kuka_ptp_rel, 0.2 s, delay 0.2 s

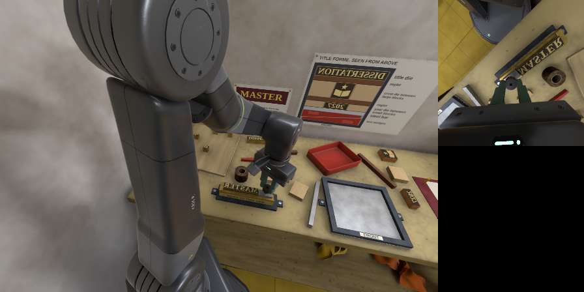R joints 64 18 107 0 54 -168, 157 -344 88, 0 0 -100, 97 24 0, 24. Torso joints 378. Camera -97 -40 604, 65 -34 -68, -46 -89 0

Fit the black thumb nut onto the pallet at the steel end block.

PTP_REL {A1 -0.02, A2 0.10, A3 0.02, A4 0.01, A5 -0.10, A6 -0.48}
GRIP(14.2)
